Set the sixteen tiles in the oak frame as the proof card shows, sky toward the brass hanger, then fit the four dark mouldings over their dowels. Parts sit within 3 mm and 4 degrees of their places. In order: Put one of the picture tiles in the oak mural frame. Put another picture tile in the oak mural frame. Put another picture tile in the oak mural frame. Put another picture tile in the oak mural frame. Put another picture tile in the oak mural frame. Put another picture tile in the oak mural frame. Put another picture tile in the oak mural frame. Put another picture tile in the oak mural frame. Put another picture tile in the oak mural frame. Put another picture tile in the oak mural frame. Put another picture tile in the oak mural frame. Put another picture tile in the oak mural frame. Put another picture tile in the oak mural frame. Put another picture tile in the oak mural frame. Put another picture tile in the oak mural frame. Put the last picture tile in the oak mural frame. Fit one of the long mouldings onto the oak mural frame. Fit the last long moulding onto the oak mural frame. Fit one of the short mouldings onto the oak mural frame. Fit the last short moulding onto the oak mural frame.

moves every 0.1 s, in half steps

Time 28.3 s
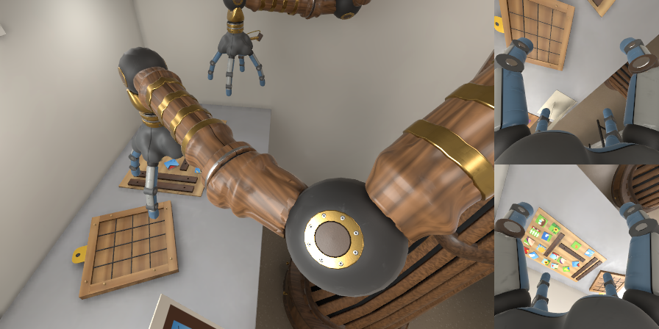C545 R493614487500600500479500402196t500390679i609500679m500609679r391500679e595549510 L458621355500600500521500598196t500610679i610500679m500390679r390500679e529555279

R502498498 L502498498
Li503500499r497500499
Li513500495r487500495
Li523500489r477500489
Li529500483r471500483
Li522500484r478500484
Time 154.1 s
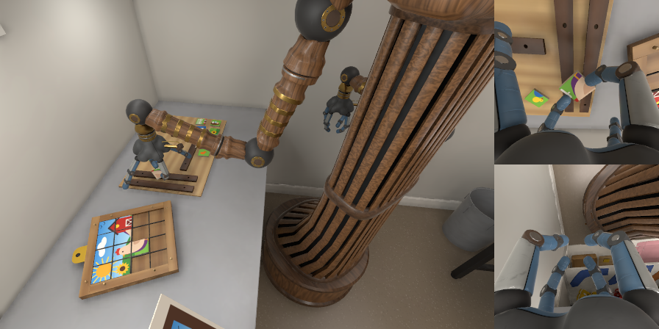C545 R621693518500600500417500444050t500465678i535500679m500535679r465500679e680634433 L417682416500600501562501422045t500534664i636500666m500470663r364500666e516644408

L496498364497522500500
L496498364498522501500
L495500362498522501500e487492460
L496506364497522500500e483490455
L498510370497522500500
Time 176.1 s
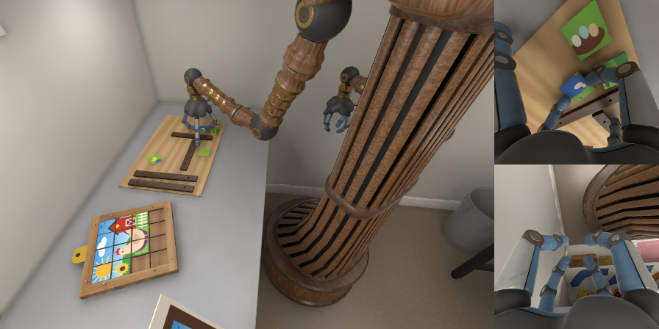C545 R622693518500600500417500444050t500465678i535500679m500535679r465500679e680634433 L445695510500600500600500504045t500533664i636500666m500469663r364501665e522642443

Le513498517
Le513498517
Le513498517
Le513496517
Li501500499r500499500e515496519
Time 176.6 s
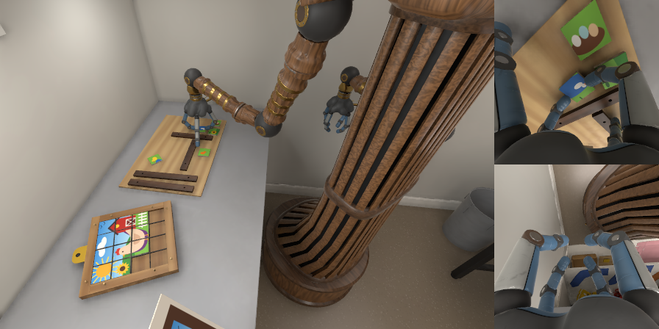C545 R622693518500600500417500444050t500465678i535500679m500535679r465500679e680634433 L445695510500600500600500504045t500533664i636500666m500469663r364500666e526641448

Le515496519
Le516496521
Le516494521
Le516494523
Le516492523
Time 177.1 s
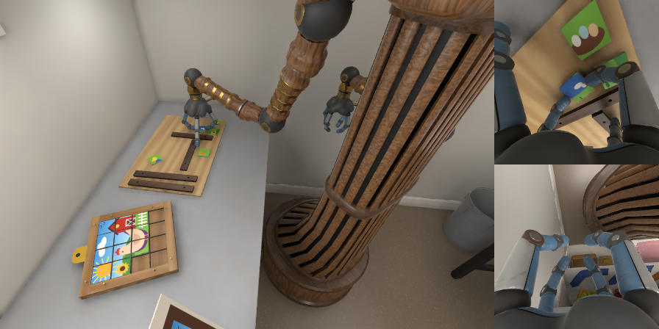C545 R622693518500600500417500444050t500465678i535500679m500535679r465500679e680634433 L445695510500600500600500503045t500533664i636500665m500469663r364500666e531640453

Le517492525
Le518492527
Le516490528
Le518488529
Le518486529
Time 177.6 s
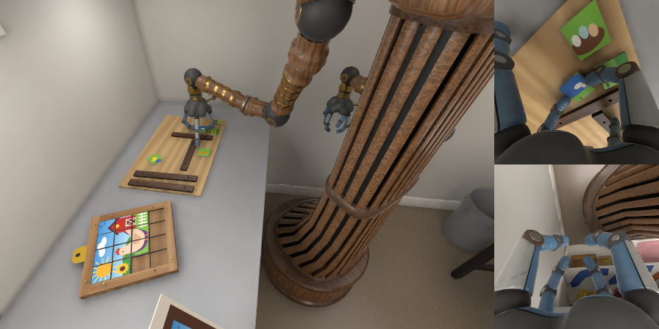C545 R622693518500600500417500444050t500465678i535500679m500535679r465500679e680634433 L445695510500600500600500503045t500533664i636500665m500469663r364500666e535637460

Le517486532
Le518484534
Le517482535
Le518480537
Le517478538
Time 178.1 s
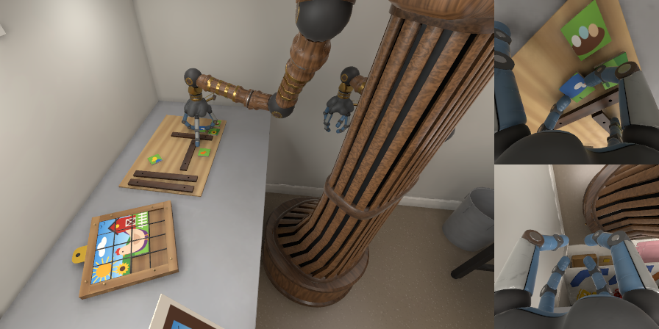C545 R622693518500600500417500444050t500465678i535500679m500535679r465500679e680634433 L445695510500600500600500503045t500533664i637500665m500468663r364500666e540633470

Le515476539
Le516474541
Le515472542
Le513470540
Le512468541
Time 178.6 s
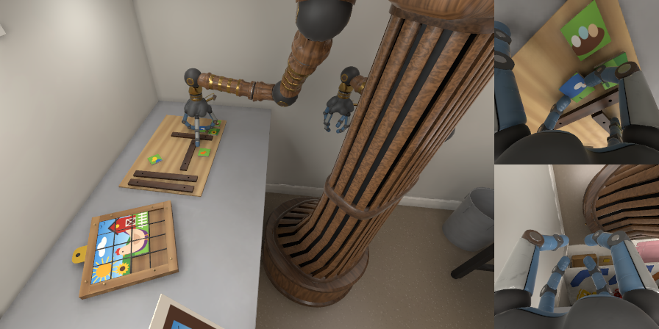C545 R622693518500600500417500444050t500465678i535500679m500535679r465500679e680634433 L445695510500600500600500503045t500533663i637500665m500468663r364500666e545625481

Le510466543
Le509464541
Le506462541
L500498500e504468532
L502492499e502484516
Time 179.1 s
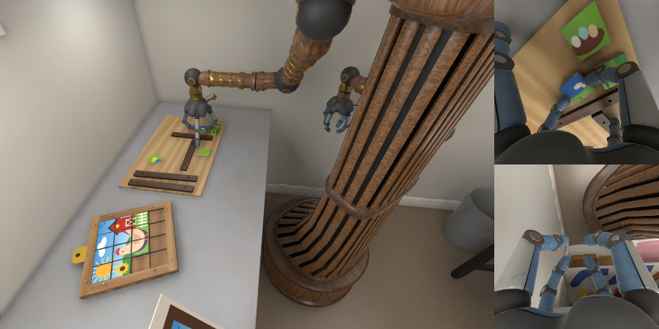C545 R622693518500600500417500444050t500465678i535500679m500535679r465500679e680634433 L445695510500600500600500503045t500533664i637500665m500468663r364500666e547616491

L500484497
L499478498t500499499m500502500
L499472496
L500464487500502500500
L498462468500508500500t500499498
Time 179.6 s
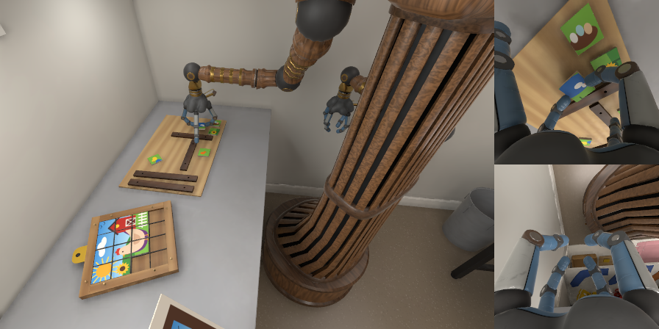C545 R622693518500600500417500444050t500465678i535500679m500535679r465500679e681634433 L445687508500600500600500502045t500533664i637500665m500469664r364500666e548615493

L496466440500516500500
L495474405500522500500e498518481
L494482381500524500500e493522478
L494490368499526498500e485536461
L494498361499528498500e480546445
